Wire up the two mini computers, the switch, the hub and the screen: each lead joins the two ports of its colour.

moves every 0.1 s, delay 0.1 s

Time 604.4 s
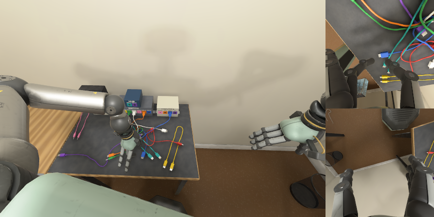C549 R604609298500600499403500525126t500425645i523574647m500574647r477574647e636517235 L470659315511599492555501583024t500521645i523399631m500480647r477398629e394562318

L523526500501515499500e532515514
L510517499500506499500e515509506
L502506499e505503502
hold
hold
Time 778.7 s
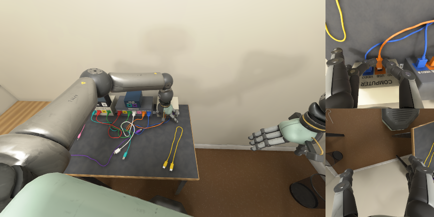C549 R604610298500600499403500525126t500425645i523574647m500574647r477574647e636517235 L505665375499599515402496520010t500514644i523411640m500487646r477422645e443567335

L499500501500499503500t500484492m500524488
L500499503499498507500t500484493m500523489
L501499503499498505500
L500499503t500485493m500522490
L498499504m500521490
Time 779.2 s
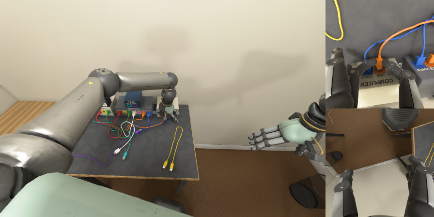C549 R604611298500600499403500525126t500425645i523574647m500574647r477574647e636517235 L505665376492599514402490518010t500514644i523411640m500487646r477422645e450566334

L498499503
L499499502t500486494
hold
hold
L499500504501499500500t500483492m500524488
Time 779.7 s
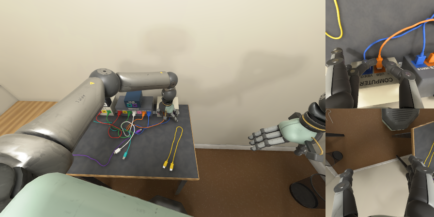C549 R604610298500600499403500525126t500425645i523574647m500574647r477574647e636517235 L505665377492599514402490518010t500514644i523411640m500487646r477422645e451567335

L498500505502498500500t500479489m500530484
L498500506m500530483
Lt500478489m500531483
L499500503
L499500501
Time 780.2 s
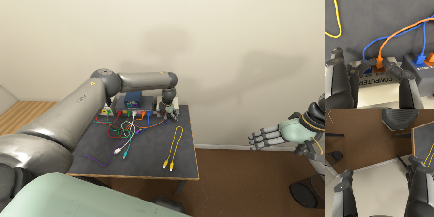C549 R604610298500600499403500525126t500425645i523574647m500574647r477574647e636517236 L505665378492599514402489517009t500514644i523411640m500487645r477422645e451567335

L499500500
hold
hold
L499499505500499502500t500476487m500534480
L499499508499498503500t500475486m500536478
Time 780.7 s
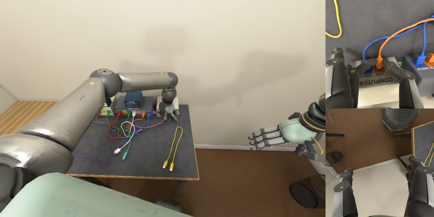C549 R604610298500600499403500525126t500425645i523574647m500574647r477574647e636517235 L505665377491599515402489516009t500513644i523411640m500487646r477422645e451567335

L499499510t500474486
L497500508t500479488m500532479
L496500501
L496501495
L496501494
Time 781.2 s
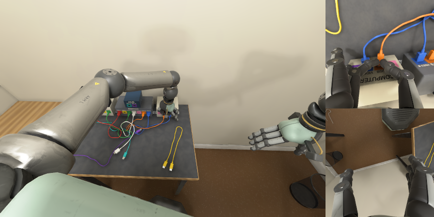C549 R604611298500600499403500525126t500425645i523574647m500574647r477574647e636517235 L505665379489598514402487515000t500509643i523411640m500492644r477422645e455567334

hold
Lt500481490m500529482
Lt500486493i500501501m500522488r500503501
L500499499t500492496i500502501m500513494
Lt500492496i500501501m500512494r500502501
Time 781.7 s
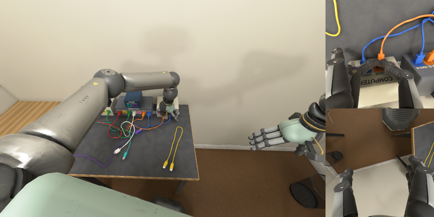C549 R604610298500600499403500525126t500425645i523574647m500574647r477574647e636517235 L505665378489598514402487515000t500510643i523412640m500493644r477423645e454567334

Lt500493497i500498498m500510495r500498499
L498498499t500500499i500492494m500501499r500487494
L498497499501501499500t500508501i500486489m500491502r500482490
L497498498502502496500t500511502i500487491m500487503r500478486
L497499496502502495500t500511502e481497501
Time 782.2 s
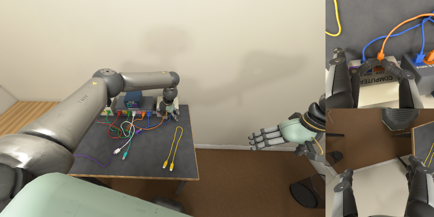C549 R604611298500600499403500525126t500425645i523574647m500574647r477574647e636517235 L505664378490598515402488516006t500513643i523410639m500490645r477411639e453566334

L496499496502503494500t500507501r500490493
L497499497503503494500i500495496r500495496
L497500497503503494500i500495495
L497499496503503493500
L497499496502503493500
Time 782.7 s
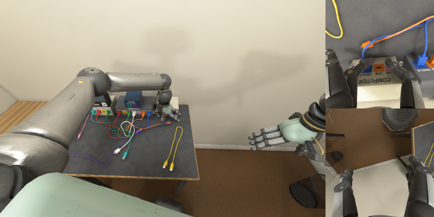C549 R604610298500600499403500525126t500425645i523574647m500574647r477574647e636517235 L504664377502598520402498520024t500522645i523400631m500480647r477398630e441566335

L497499497502503494500i500496496
L497499497503503494500i500496496
L497500497503502494500
L497500496502502494500
L498499497502502495500
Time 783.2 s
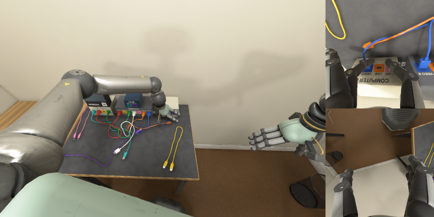C549 R604610298500600499403500525126t500425645i523574647m500574647r477574647e636517235 L503664375514596525404508525024t500522645i523401633m500480647r477398630e429567333

Li500496496
L499499499
hold
Li500496496
L497496496499503501500
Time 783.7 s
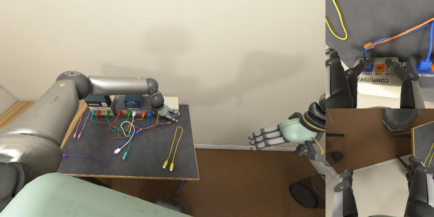C549 R604610298500600499403500525126t500425645i523574647m500574647r477574647e636517235 L503664375518595526404510527024t500522645i523402633m500480647r477398630e425568332

L494490491498509501500
L492487488497517503500
L491490488497526505500i500496496
L491494489496531506500
L492497491496532507500e508488503
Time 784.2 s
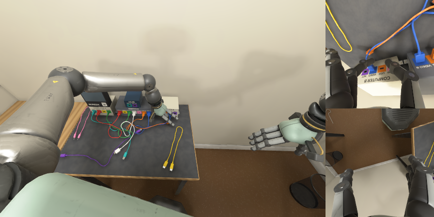C549 R604610298500600499403500525126t500425645i523574647m500574647r477574647e636517235 L500660370519597516417507555024t500522645i523402633m500480647r477398630e422563332

L492499491497533508500e513487504
L492499491498533508500i500496496e513488503
L491499490499531507500e512490504
L490500489500529507500
L492500491500521505500
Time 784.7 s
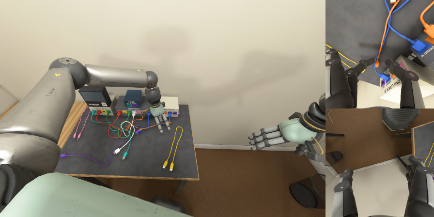C549 R604610298500600499403500525126t500425645i523574647m500574647r477574647e636517235 L495660365510599503463501593024t500522645i523402634m500480647r477398630e427557333

L495500495500510503500i500496496
hold
L499500499500500500500
hold
L497503499t500497500i500495495m500503500
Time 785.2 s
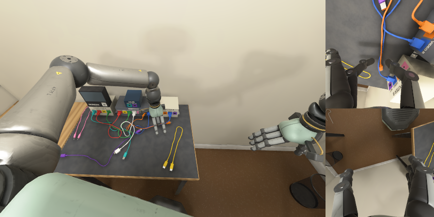C549 R604610298500600499403500525126t500425645i523574647m500574647r477574647e636517235 L494660363507600502476500597024t500522645i523403634m500480647r477398630e428555334

L491509498500499500500t500497499m500505498
L487514497500498500500t500492498i500497497m500512496r500502502
L486518498500498500500t500498500i500495495m500501500r500499499
L488519498500498500500t500497499i500496496m500505499r500500499
L492518498t500501501i500498498m500496502
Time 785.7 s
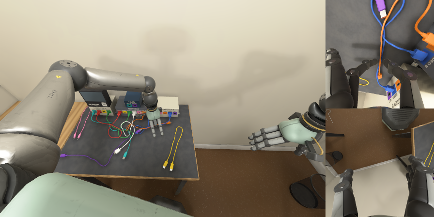C549 R604610298500600499403500525126t500425645i523574647m500574647r477574647e636517235 L489667363506600501474500597013t500517644i523403634m500487645r477399630e425559333

L495513498t500501501i500498498r500498498
L497506499501500500500
Li500496496
hold
Lr500496497
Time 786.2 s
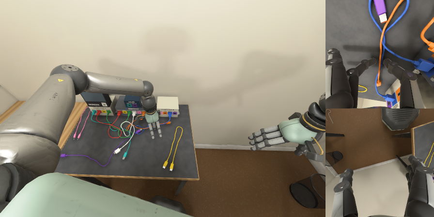C549 R604610298500600499403500525126t500425645i523574647m500574647r477574647e636517235 L487672362507600502473500596016t500518645i523405636m500484646r477400631e424562332

L500500499t500497500i500492493m500503500r500498498
L500503499t500495500m500504500
L500503499t500495500i500493494m500505500
Lt500495500m500505500
Lt500495500m500505500
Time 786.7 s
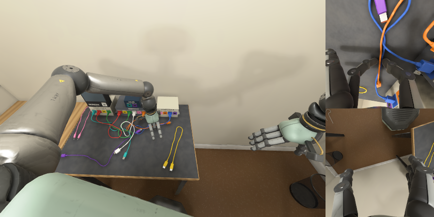C549 R604610298500600499403500525126t500425645i523574647m500574647r477574647e636517235 L487673362507600502473500596008t500514645i523400632m500488646r477398629e425563333

Lt500495500m500505500
Lt500495500m500505500
Lt500495500m500505500
L498497499t500494500m500506500
L495494498t500493499m500507499
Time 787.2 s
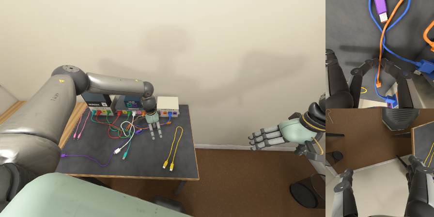C549 R604610298500600499403500525126t500425645i523574647m500574647r477574647e636517235 L487673362507600502473500596001t500511646i523399630m500492648r477398629e425563333

L490489496500501500500t500494497i500499499m500507497
L485484494500503500500t500489495i500501501m500513494r500504503
L483480492500506500500t500486493i500505504m500518491r500506505
L482477491500508500500i500507506r500506505
Re499499503 L486481493499508500500t500487494i500507506r500506505e487485496
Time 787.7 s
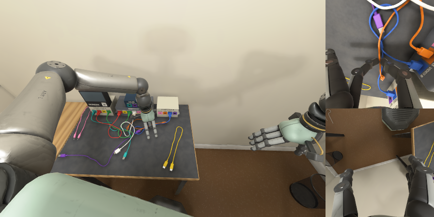C549 R604610298500600499403500525126t500425645i523574647m500574647r477574647e636517235 L481665360507600502480499598000t500510646i523402633m500493648r477402633e418558331

L493490497i500506505r500506505
L499497499500501500500i500506504r500507505
Lr500507504
Lr500506504
Li500504502r500506504
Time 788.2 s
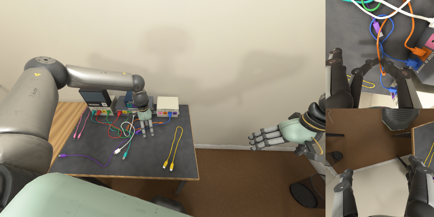C549 R604611298500600499403500525126t500425645i523574647m500574647r477574647e636517235 L478661359507600501485500599000t500510646i523411640m500493648r477412640e414554329

L499500499i500505503r500507504
L498495499500501500500i500505503r500503502
L497483497500503500500i500505502
L498474492500508500500r500501500
L500473483500520500500i500503501r500500499
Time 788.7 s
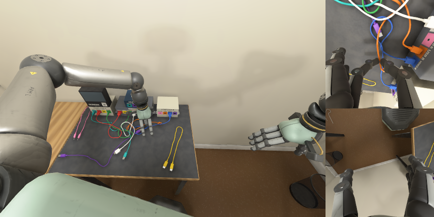C549 R604611298500600499403500525126t500425645i523574647m500574647r477574647e636517235 L478657358507600501489500599000t500510646i523418643m500493648r477416643e413553329

L503477476500530500500i500504502
L506486473500534500500r500503501
L508495472499534500500r500505502e508491502
L510502472499534501500
L511505472500533500500
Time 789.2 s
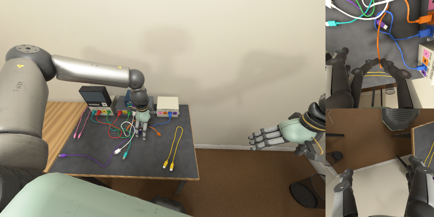C549 R604610298500600499403500525126t500425645i523574647m500574647r477574647e636517235 L481649345506600497545500589000t500510646i523422645m500493648r477421644e411546328

L512507472500529500500
L508510479500522500500
L500516493500511500500
L492521506500503500500
L489524511500502500500
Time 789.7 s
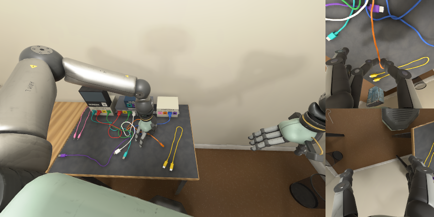C549 R604610298500600499403500525126t500425645i523574647m500574647r477574647e636517235 L484656336504600495576500565000t500510646i523422645m500493648r477422645e416547330

L488526513
L488526512500501499500
L488525512500501500500e502512501
L489522511501501500500e504508502
L491518509e502510501
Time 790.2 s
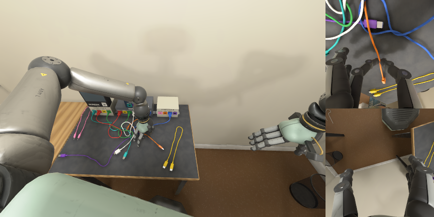C549 R604610298500600499403500525126t500425645i523574647m500574647r477574647e636517235 L478670343504600494578501562000t500510646i523422645m500493648r477422645e416555330

L495509504e500507500
hold
hold
L500499499
hold
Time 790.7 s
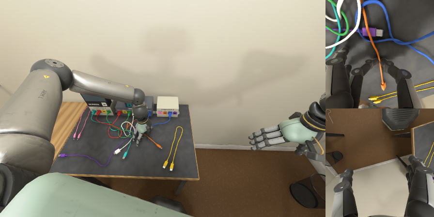C549 R604610298500600499403500525126t500425645i523574647m500574647r477574647e636517235 L477673345504600495578500562000t500510646i523422645m500493648r477422645e416556330

hold
Lm500517492
L499498499t500494496i500492496m500509495r500493497
Lt500504498i500482489m500497498r500486492
L500498499t500511499i500483490m500489499r500482489
